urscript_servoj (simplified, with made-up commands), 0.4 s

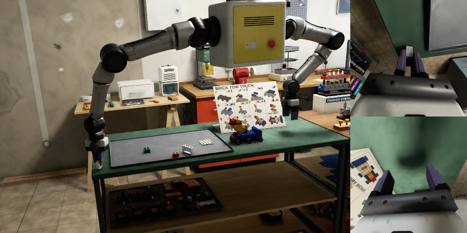R joints 18 82 -91 125 24 -46 -6, 140 -400 923, 0 0 -100, -98 18 0, 76. L joints 40 79 -112 69 123 -22 -64, 196 692 872, 0 0 -100, -54 -84 0, 15. Torso joints 565. Camera -1247 892 1436, 89 -37 -26, -40 -92 -6
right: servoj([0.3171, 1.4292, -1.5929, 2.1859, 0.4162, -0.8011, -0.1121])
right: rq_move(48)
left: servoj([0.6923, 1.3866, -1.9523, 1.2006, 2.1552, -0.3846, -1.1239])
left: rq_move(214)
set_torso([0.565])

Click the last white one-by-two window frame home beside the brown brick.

left: servoj([0.8558, 1.4809, -2.0358, 1.5397, 1.4829, -0.3966, -0.5428])
left: rq_move(255)
